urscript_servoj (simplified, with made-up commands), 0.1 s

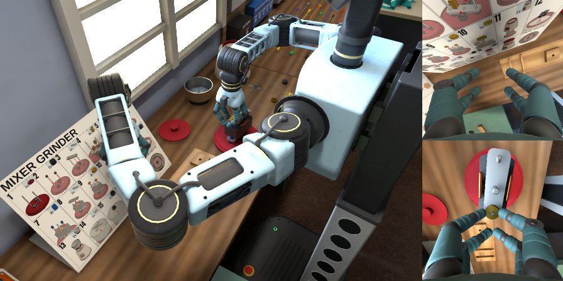R joints 78 18 -84 114 -99 97 92, 338 10 134, 0 0 -100, -100 -6 0, 18, tips 19 -18 130, 19 17 130, -19 7 127, -19 -8 127. L joints 81 77 -71 110 -89 100 -70, 426 358 200, -1 0 -100, -23 -97 0, 43, tips 19 30 131, 19 -30 131, -19 -29 131, -19 30 131. Torso joints 669. Base. Camera -68 674 815, 42 -57 -70, -81 -58 0
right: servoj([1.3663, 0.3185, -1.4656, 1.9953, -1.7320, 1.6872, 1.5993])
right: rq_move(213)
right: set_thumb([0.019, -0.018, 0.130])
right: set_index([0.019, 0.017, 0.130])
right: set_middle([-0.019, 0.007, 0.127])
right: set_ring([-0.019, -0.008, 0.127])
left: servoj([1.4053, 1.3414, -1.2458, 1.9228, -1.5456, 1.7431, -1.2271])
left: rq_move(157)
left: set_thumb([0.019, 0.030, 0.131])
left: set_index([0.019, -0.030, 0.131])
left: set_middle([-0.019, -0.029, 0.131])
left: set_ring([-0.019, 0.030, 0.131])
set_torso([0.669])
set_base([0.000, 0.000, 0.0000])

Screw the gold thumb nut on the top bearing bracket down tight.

right: servoj([1.3351, 0.3276, -1.4301, 1.9668, -1.7520, 1.7134, 2.2334])
right: rq_move(247)
right: set_thumb([0.019, -0.010, 0.128])
right: set_index([0.019, 0.004, 0.127])
right: set_middle([-0.019, 0.005, 0.126])
right: set_ring([-0.019, -0.005, 0.126])
left: rq_move(156)
